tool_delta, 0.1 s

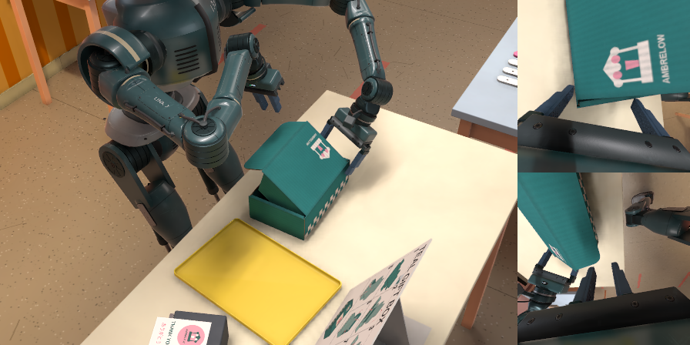R -1 968 1304, 29 94 19, -85 16 51, 29. L 164 1107 1261, -47 87 -17, -62 -19 76, 104. Base. Camera 1179, -2 68 74, 100 3 0

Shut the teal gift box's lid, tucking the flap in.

R499499500500500500540 L500500502501500500501
